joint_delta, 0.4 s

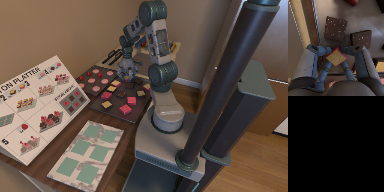R joints 59 -27 17 122 0 41 -75, 419 -315 26, 0 0 -100, 73 68 0, 45, tips 0 -32 157, 32 0 158, 0 32 158, -32 0 157. Torso joints 578. Base. Camera 19 500 645, 24 -72 -66, -93 -36 5

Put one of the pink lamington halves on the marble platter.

R504447421521501558531484t500506498i491500496m500490496r508500497 B500500500
